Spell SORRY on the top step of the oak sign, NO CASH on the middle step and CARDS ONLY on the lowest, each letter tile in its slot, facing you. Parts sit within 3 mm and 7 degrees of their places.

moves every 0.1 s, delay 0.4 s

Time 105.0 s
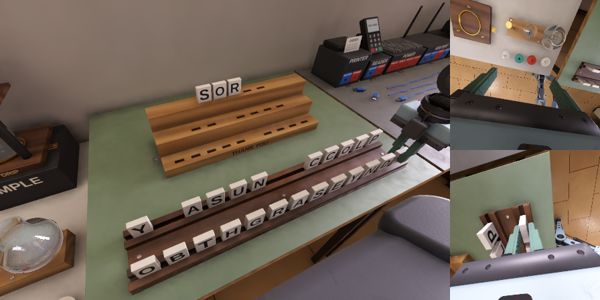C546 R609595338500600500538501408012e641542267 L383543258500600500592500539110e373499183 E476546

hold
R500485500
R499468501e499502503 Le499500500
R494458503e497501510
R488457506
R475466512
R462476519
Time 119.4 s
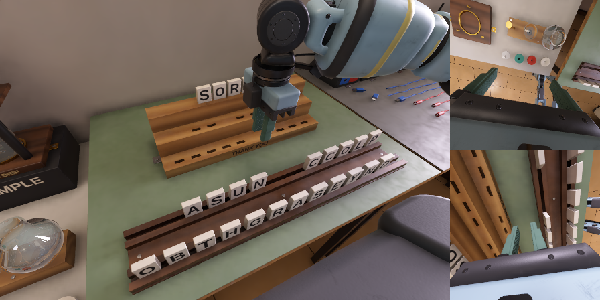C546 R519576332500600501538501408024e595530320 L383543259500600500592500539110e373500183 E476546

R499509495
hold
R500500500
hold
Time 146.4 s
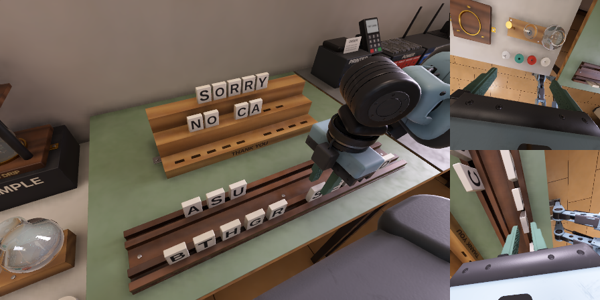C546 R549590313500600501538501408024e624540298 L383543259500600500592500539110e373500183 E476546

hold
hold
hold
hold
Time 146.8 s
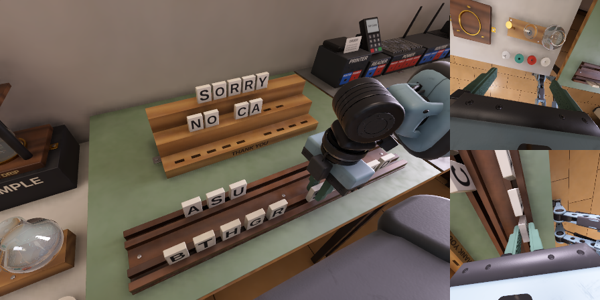C546 R549595313500600501538501408012e624539298 L383543259500600500592500539110e373500183 E476546

R500485501
R499469505
R495465520
R490471537
R487478547
R487483549
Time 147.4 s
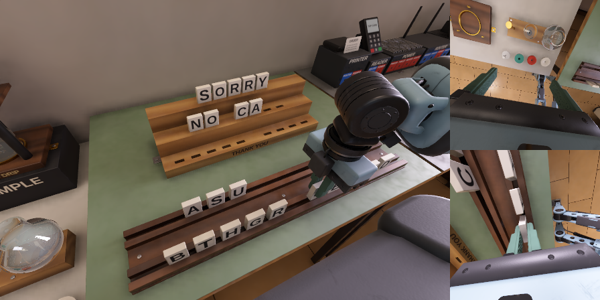C546 R548589313500600501538501408011e624538299 L383543259500600500592500539110e373500183 E476546

R487485550e476492520
R486487550e474491520
R485490551e472493520
R485492552e469494519
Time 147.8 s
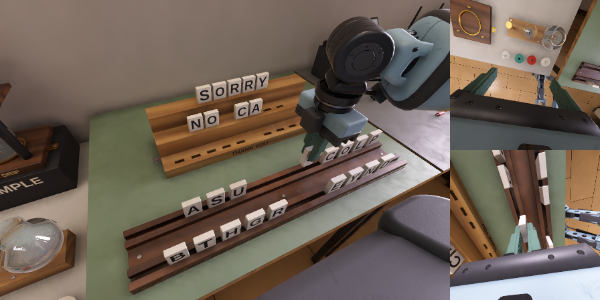C546 R544578332500600500538500408011e616534307 L383543259500600500592500539110e373500183 E476546

R485493552e467494518
R485496551e464495517
R486501546e465497515
R488505538
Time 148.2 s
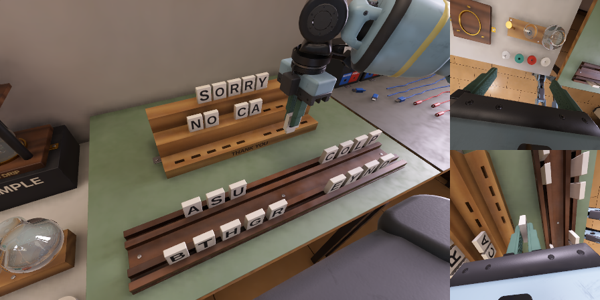C546 R538573354500600499538499408011e603531316 L383543259500600500592500539110e373500183 E476546

R491509526
R495511515
R498508507
hold
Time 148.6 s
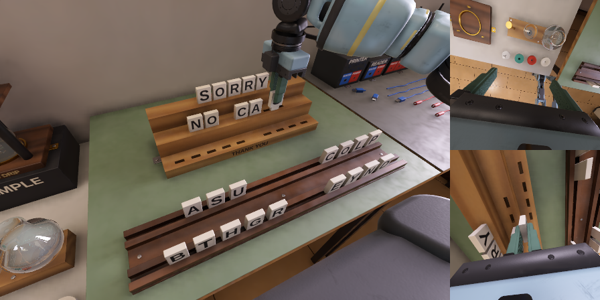C546 R532573374500600499538499408011e588530322 L383543259500600500592500539110e373500183 E476546

hold
hold
R500506500
R500511500
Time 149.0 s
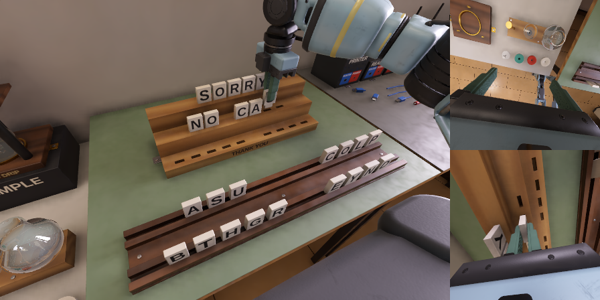C546 R531576378500600500538500408011e585531324 L383543259500600500592500539110e373500183 E476546

R500514500
R500513500
R500508500
hold
hold
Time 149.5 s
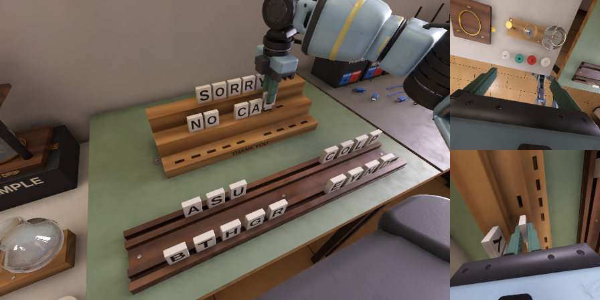C546 R531579378500600500538500408011e585533324 L383543259500600500592500539110e373500183 E476546

R500501500500500500513
hold
hold
hold
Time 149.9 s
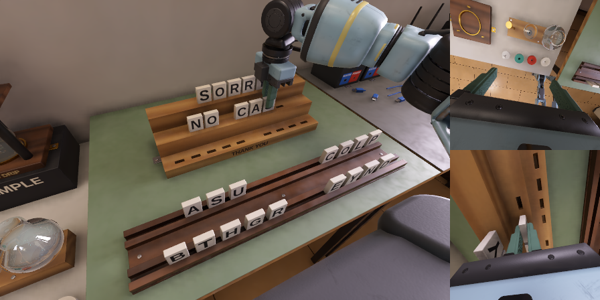C546 R531581378500600500538500408011e585534324 L383543259500600500592500539110e373500183 E476546

hold
hold
hold
hold
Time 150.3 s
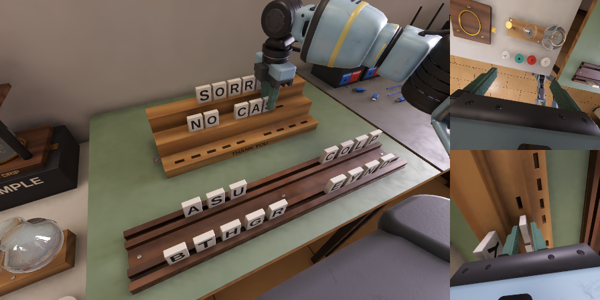C546 R531582378500600500538500408024e585534324 L383543259500600500592500539110e373500183 E476546

hold
R500484499
R498469495
R492469479e506484497
R487479461
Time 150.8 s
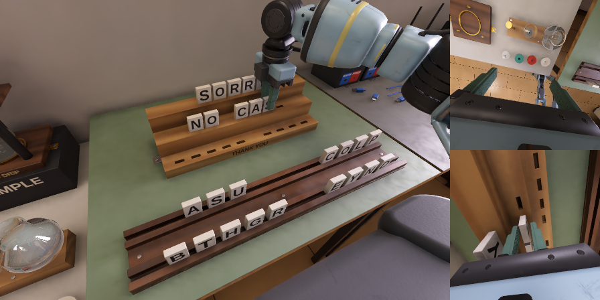C546 R531582378500600500538500408024e585534324 L383543259500600500592500539110e373500183 E476546

R485488452
R484495449
R483501448
R482503448e504498498
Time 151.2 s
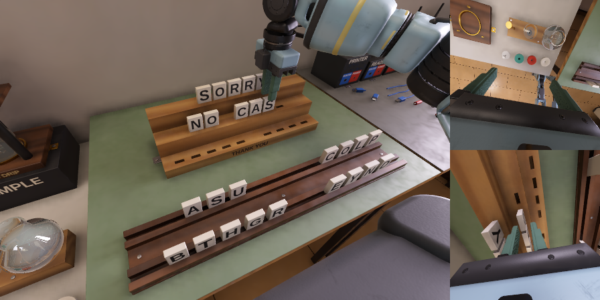C546 R528571371500600501538501408024e588528322 L383543259500600500592500539110e373500183 E476546

R483506448e501497499
R483507448e496498501
R483508449e493501503
R483509449e489501504
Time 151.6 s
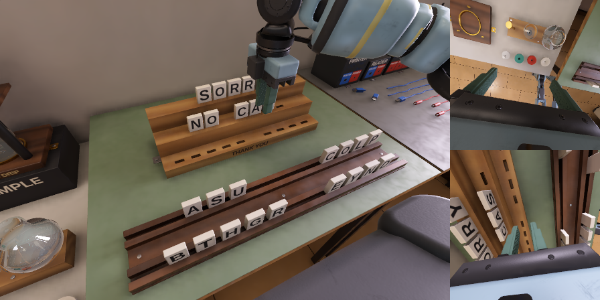C546 R521569350500600501538501408024e591528321 L383543259500600500592500539110e373500183 E476546

R483512449e486499505
R483513450e482497505
R483514451
R484517452
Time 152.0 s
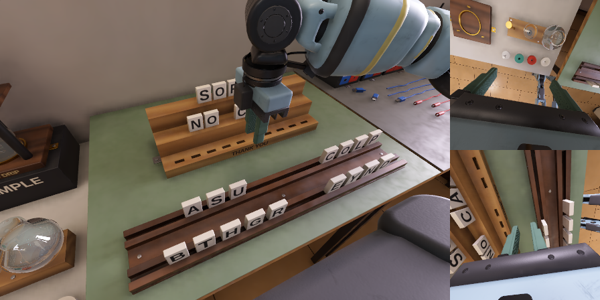C546 R513572328500600501538501408024e588528322 L383543259500600500592500539110e373500183 E476546

R486517458
R490519466
R493517478
R496514488
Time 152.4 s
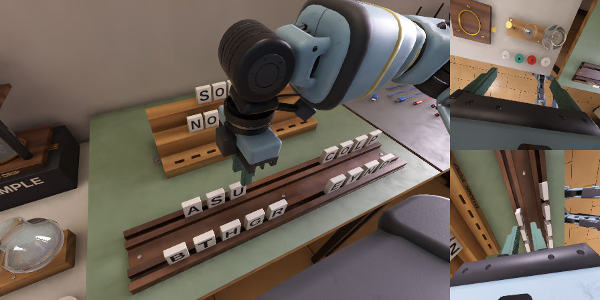C546 R505578306500600501538501408024e578527325 L383543259500600500592500539110e373500183 E476546

R498508495
R500503498
hold
hold
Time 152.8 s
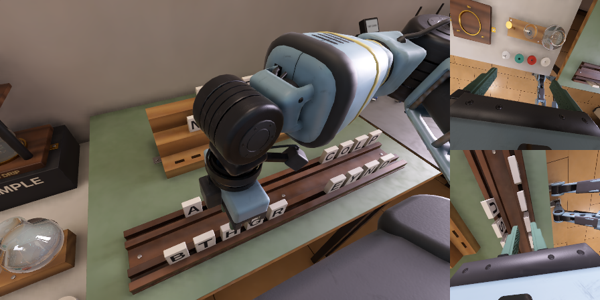C546 R501586293500600501538501408024e570530327 L383543259500600500592500539110e373500183 E476546

R500510501
R500520501
R500520500
R500514500500500500476
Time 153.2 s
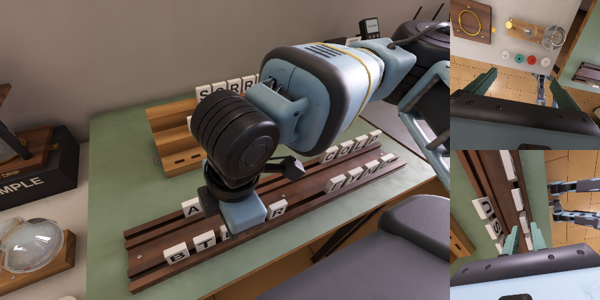C546 R501587292500600501538501408024e570531327 L383543259500600500592500539110e373500183 E476546

R500508500e502501501
hold
hold
hold
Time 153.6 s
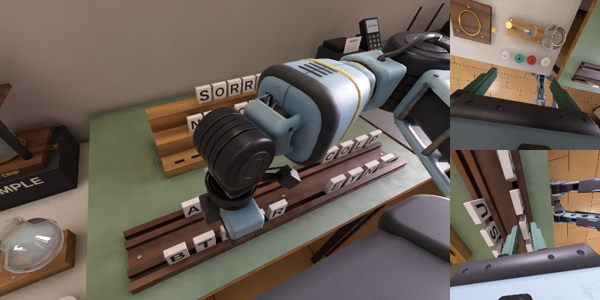C546 R501594293500600501538501408024e569535327 L383543259500600500592500539110e373500183 E476546

hold
hold
hold
R500485500
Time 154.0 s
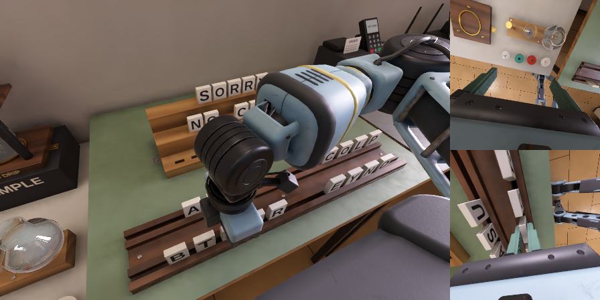C546 R501596293500600501538501408011e569535327 L383544259500600500592500539110e373500183 E476546

R500469501
R503458504
R508457509
R517466521
R526478532e541494491
R531487538e544501489
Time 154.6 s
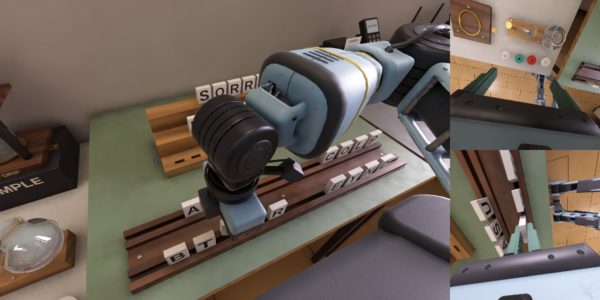C546 R501584293500600501538501408011e571529326 L383543259500600500592500539110e373500183 E476546

R531491540500500500500e542506488
R529494541e538505487
R528496542
R527496543
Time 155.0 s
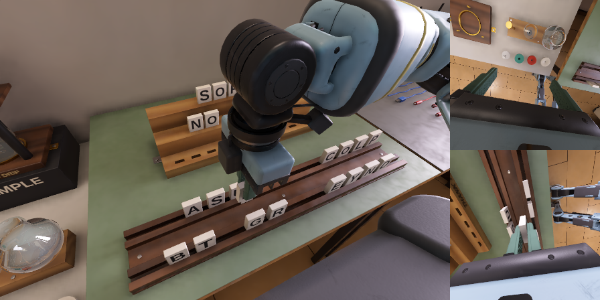C546 R512573305500600500538501408011e587525322 L383543259500600500592500539110e373500183 E476546

R526497544
R525498544
R524499545
R521500546e506502497
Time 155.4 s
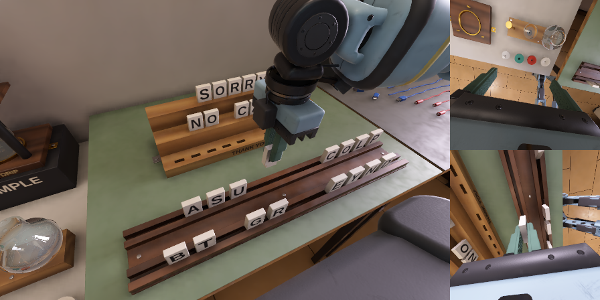C546 R525570323499600500538500408011e601528316 L383542258500600500592500539110e373500183 E476546

R519501547e500499500
R516502548
R513504549
R509504550
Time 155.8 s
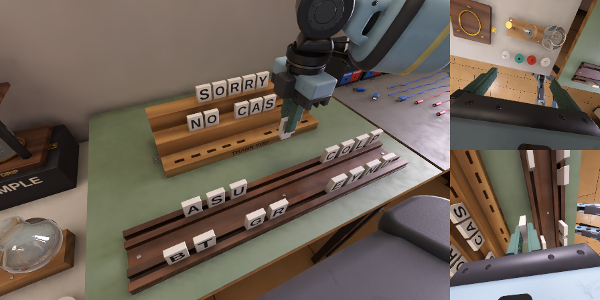C546 R535569343499600500538500408011e605531314 L383543259500600500592500539110e373500183 E476546

R505505550
R500507545
R496508537e475497511
R494509526e479498508
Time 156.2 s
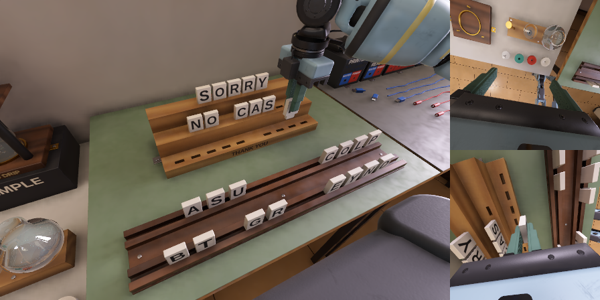C546 R542571364499600499538499408011e601532317 L383544259500600500592500539110e373500183 E476546

R494508517
R495504508
hold
R499500500
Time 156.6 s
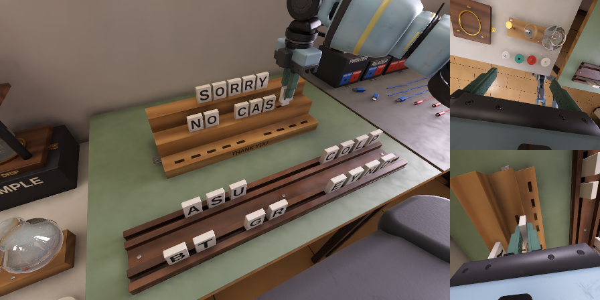C546 R542574380500600499538499408011e591531321 L383543258500600500592500539110e373500183 E476546

hold
R500501500
R500505500
R500510500
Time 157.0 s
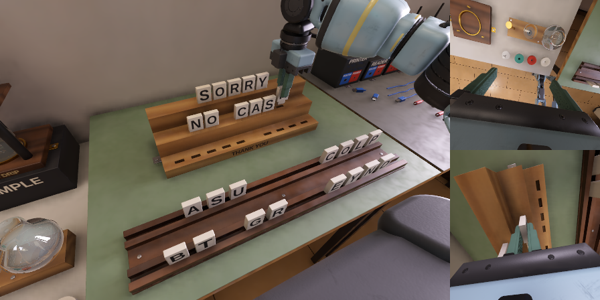C546 R541576382500600500538500408011e589532323 L383543259500600500592500539110e373500183 E476546

R500513500
R500513500
R500508500
R500503500
hold
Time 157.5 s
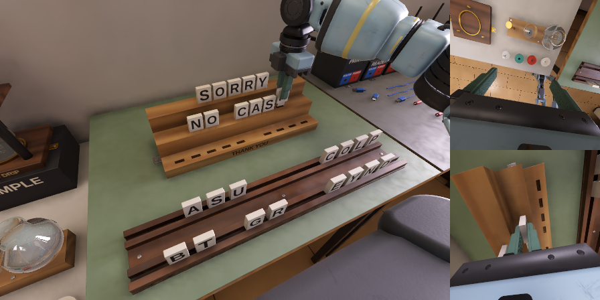C546 R541579382499600500538500408011e589533323 L383543259500600500592500539110e373500183 E476546

hold
R500501500500500500513
hold
hold
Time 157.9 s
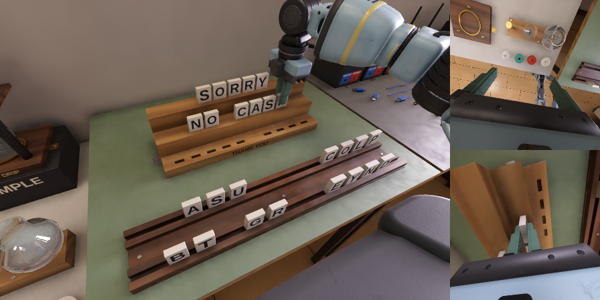C546 R541581382500600500538500408011e589534323 L383543259500600500592500539110e373500183 E476546

hold
hold
hold
R500484500
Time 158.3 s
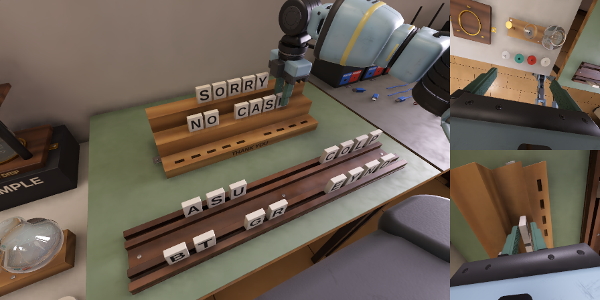C546 R541582382500600500538500408024e589534323 L383543259500600500592500539110e373500183 E476546

R502470497
R509470484
R518479470
R523492462e541499482
R525503458e543503478
R525511457e541507475
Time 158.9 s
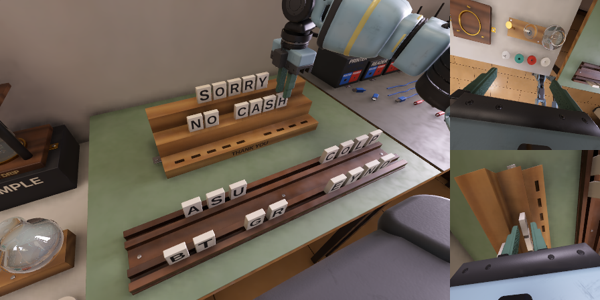C546 R543572379500600500538500408024e592531321 L383543259500600500592500539110e373500183 E476546

R524515458e538509474
R524518459e536510472
R523521461e533510471
R520522466
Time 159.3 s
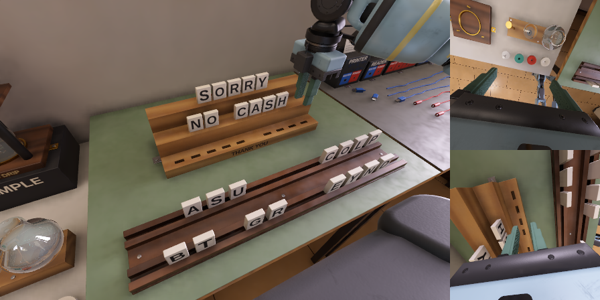C546 R553572362500600501538501408024e610533312 L383543259500600500592500539110e373500183 E476546

R516522473
R510519483
R505515491
R502508496
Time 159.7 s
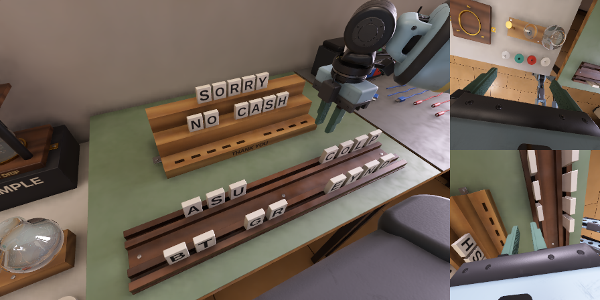C546 R562581345500600501538501408024e624537299 L383543259500600500592500539110e373500183 E476546

hold
hold
R500511500
R500521500
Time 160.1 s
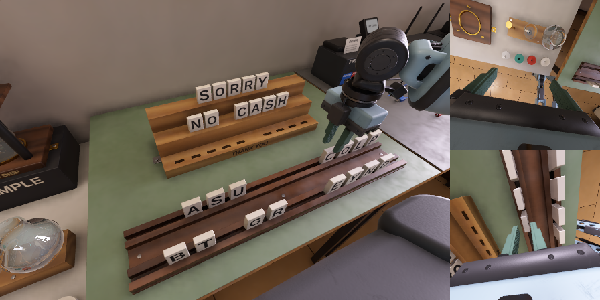C546 R565587340500600500538501408024e627539295 L383543259500600500592500539110e373500183 E476546

R501520500
R500513500500500500476
R500507500
R500503500
